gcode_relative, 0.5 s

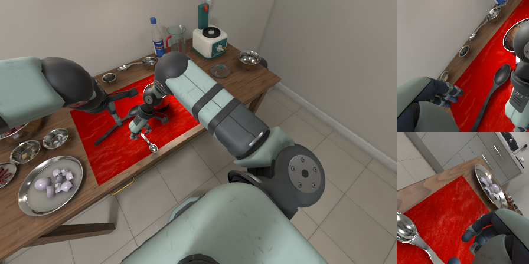R 523 -34 46, 2 5 -100, 0 100 5, 15, tips 14 20 91, 14 58 92, 5 37 63, -9 34 56. L 503 0 260, 0 0 -100, -100 0 0, 81, tips 13 10 103, 18 -89 104, 3 -89 105, -11 -90 102. Camera 108 -40 642, 40 -30 -86, -60 -80 0

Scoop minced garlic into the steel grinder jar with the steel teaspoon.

T1 G91 G1 X14.9 Y-1.4 Z-43.1 A0.1 B0.3 C-2.7 S14.8
